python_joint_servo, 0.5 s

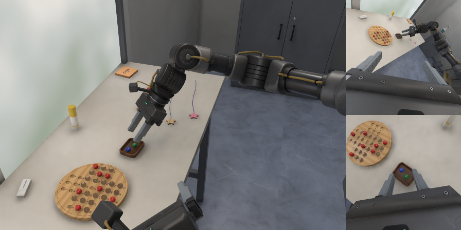R joints 70 39 -53 71 -71 -11 -112, 704 -289 65, 44 39 -81, 67 -74 0, 48. L joints 74 53 -41 133 -62 1 -44, 480 134 289, 39 -81 -45, -70 -57 42, 110. Torso joints 645. Camera 347 444 717, 24 -77 -58, -95 -30 0
right.servo_j([1.216, 0.683, -0.933, 1.244, -1.243, -0.199, -1.958])
right.gripper.move(0.048)
left.servo_j([1.285, 0.917, -0.711, 2.328, -1.074, 0.016, -0.776])
left.gripper.move(0.110)
torso.move(0.645)

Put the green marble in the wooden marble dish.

right.servo_j([1.440, 0.873, -1.157, 1.664, -1.264, -0.074, -1.557])
right.gripper.move(0.110)
left.servo_j([1.284, 0.917, -0.711, 2.327, -1.074, 0.016, -0.778])
